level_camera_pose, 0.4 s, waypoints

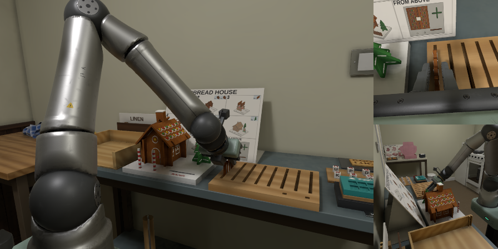R 124 247 717, 37 62 69, 88 0 -48, 20. Base. Camera 299, -1 18 98, 100 4 0
R531562429537562569588500452020 B500500500

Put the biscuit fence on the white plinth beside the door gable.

R531564430537562569588500452020 B500499500
